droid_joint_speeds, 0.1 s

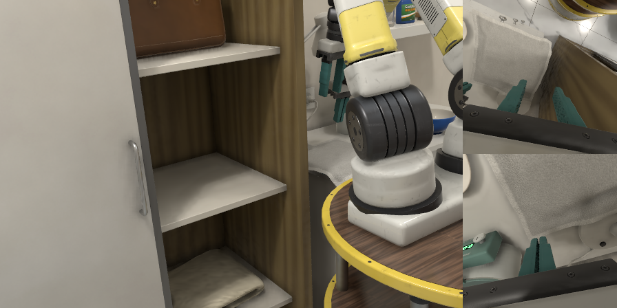R joints 9 39 -8 94 -1 26 -8, 708 -316 898, 32 -3 -95, 11 99 0, 3. L joints -26 21 16 106 -27 55 65, 511 -101 1059, 20 3 -98, -17 99 0, 50. Camera -486 808 1340, 82 -47 -32, -52 -85 -8

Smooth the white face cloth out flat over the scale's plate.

[0.03, -0.51, -0.02, 0.35, -0.09, 0.31, -0.14, 0.86, 0.00, 0.00, 0.00, 0.00, 0.00, 0.00, 0.00, 0.54]
